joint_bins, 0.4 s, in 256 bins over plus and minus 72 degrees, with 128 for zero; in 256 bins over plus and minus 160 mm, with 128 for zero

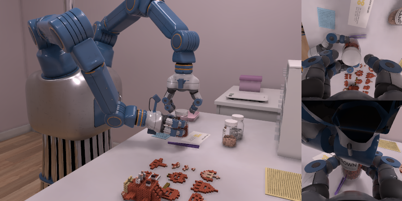R joints 31 75 12 110 131 65 -120, 545 -92 87, 86 49 -16, 50 -87 0, 43, tips 0 -32 115, 15 34 117, -15 34 117. L joints -32 73 -15 61 -4 56 -142, 555 -89 150, 0 0 -100, 99 15 0, 51, tips 0 37 116, 15 -36 117, -15 -36 117. Torso joints 200. Camera 840 -897 359, -44 87 -22, 89 45 2

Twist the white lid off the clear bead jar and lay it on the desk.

128 128 128 128 128 128 128 64 128 128 128 128 128 128 128 128 128 128 129 128 128 128 127 128 84 128 124 128 128 132 128 128 132 128 128
